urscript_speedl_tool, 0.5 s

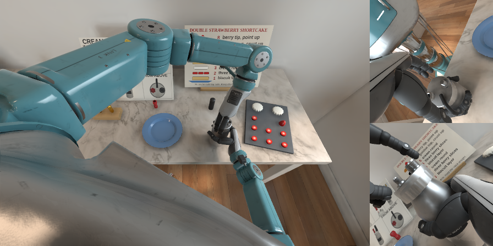R 118 554 333, -85 4 52, 52 1 85, 33, tips 14 21 122, 21 73 123, 4 64 123. L 144 462 317, 8 99 11, 47 -13 87, 93, tips 11 10 123, 23 -98 126, 6 -97 125. Base. Head 30 57. Camera 638, 0 84 54, 100 0 0

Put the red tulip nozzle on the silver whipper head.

speedl(in_tool([0.000, 0.000, 0.000, 0.00, 0.00, 0.00]), a=5) # right
rq_move(205) # right
set_thumb([0.000, 0.000, 0.000]) # right
set_index([0.000, 0.000, 0.000]) # right
set_middle([0.000, 0.000, 0.000]) # right
speedl(in_tool([0.000, 0.002, -0.024, 0.00, 0.00, 0.00]), a=5) # left
rq_move(30) # left
set_thumb([0.013, -0.016, 0.003]) # left
set_index([0.000, 0.000, 0.000]) # left
set_middle([0.000, 0.000, 0.000]) # left
set_base([0.000, 0.000, 0.000])
set_head([0.00, 0.00])
